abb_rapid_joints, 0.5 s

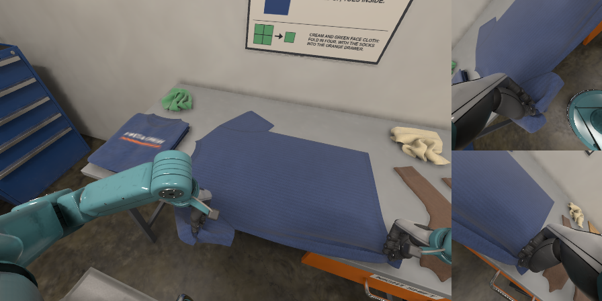R joints 93 67 -119 118 -133 51 -111, 422 -308 867, -21 0 -98, 98 0 -21, 0, tips 14 37 125, 22 49 125, 4 50 125. L joints 31 40 -46 137 40 -111 65, 306 169 902, -42 0 -91, -91 0 42, 0, tips 15 -39 125, 22 -52 126, 3 -47 124. Torso joints 334. Base. Head 20 46. Camera 135 28 1392, 66 24 -72, 34 -94 0
T_ROB_R: MoveAbsJ [93.2,66.9,-118.7,117.7,-133.0,51.3,-110.5], vmax, fine, tool0;
T_ROB_R: g_MoveTo 0.0;
T_ROB_R: Set_thumb [13.6,36.9,124.8];
T_ROB_R: Set_index [22.0,49.0,125.3];
T_ROB_R: Set_middle [4.3,49.7,125.1];
T_ROB_L: MoveAbsJ [31.1,39.8,-45.9,137.2,39.6,-110.5,64.7], vmax, fine, tool0;
T_ROB_L: g_MoveTo 0.0;
T_ROB_L: Set_thumb [14.9,-38.7,125.3];
T_ROB_L: Set_index [22.0,-51.6,126.1];
T_ROB_L: Set_middle [2.8,-47.1,124.1];
Set_torso [334.3];
Set_base [0.0,0.0,0.0];
Set_head [20.1,45.7];

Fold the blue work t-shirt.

T_ROB_R: MoveAbsJ [93.6,67.1,-118.6,117.5,-132.4,51.2,-111.2], vmax, fine, tool0;
T_ROB_R: Set_thumb [21.2,77.8,102.4];
T_ROB_R: Set_index [17.2,23.1,110.6];
T_ROB_R: Set_middle [5.1,37.4,118.2];
T_ROB_L: MoveAbsJ [32.8,39.7,-46.1,137.5,40.0,-111.2,65.2], vmax, fine, tool0;
T_ROB_L: Set_thumb [20.8,-81.5,101.2];
T_ROB_L: Set_index [18.0,-23.5,110.8];
T_ROB_L: Set_middle [5.7,-36.2,116.7];
Set_head [20.2,45.7];
